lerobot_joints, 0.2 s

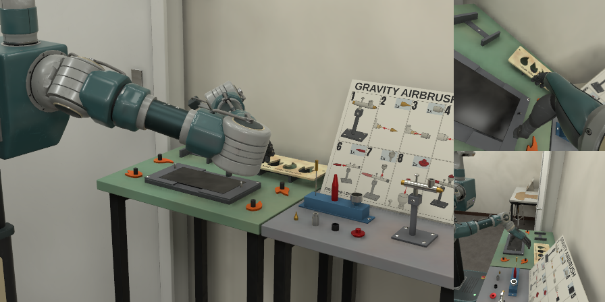R joints 52 64 -60 117 46 -67 50, 530 -215 64, 1 0 -100, 100 7 1, 96, tips 15 -18 120, 21 112 120, 4 113 122, -12 114 118, -28 111 97. Torso joints 705. Base. Camera -880 -1312 683, 74 60 -31, 63 -77 0
{"j1.pos": 52.1, "j2.pos": 63.6, "j3.pos": -60.4, "j4.pos": 116.9, "j5.pos": 45.6, "j6.pos": -66.6, "j7.pos": 50.0, "grip.pos": 100, "thumb_x.pos": 14.8, "thumb_y.pos": -17.7, "thumb_z.pos": 119.9, "index_x.pos": 21.5, "index_y.pos": 112.5, "index_z.pos": 120.4, "middle_x.pos": 3.9, "middle_y.pos": 113.1, "middle_z.pos": 122.0, "ring_x.pos": -12.4, "ring_y.pos": 113.5, "ring_z.pos": 118.0, "little_x.pos": -28.0, "little_y.pos": 111.1, "little_z.pos": 97.4, "t1.pos": 704.8, "forward.pos": 0.0, "left.pos": 0.0, "turn_left.pos": 0.0}

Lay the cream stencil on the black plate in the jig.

{"j1.pos": 55.7, "j2.pos": 58.8, "j3.pos": -59.5, "j4.pos": 109.0, "j5.pos": 48.1, "j6.pos": -67.0, "j7.pos": 44.7, "grip.pos": 100, "thumb_x.pos": 14.8, "thumb_y.pos": -19.8, "thumb_z.pos": 118.9, "index_x.pos": 21.3, "index_y.pos": 112.5, "index_z.pos": 120.2, "middle_x.pos": 3.9, "middle_y.pos": 113.1, "middle_z.pos": 121.7, "ring_x.pos": -12.3, "ring_y.pos": 114.1, "ring_z.pos": 117.4, "little_x.pos": -28.3, "little_y.pos": 111.2, "little_z.pos": 97.7, "t1.pos": 704.7, "forward.pos": -0.1, "left.pos": 0.0, "turn_left.pos": 0.0}
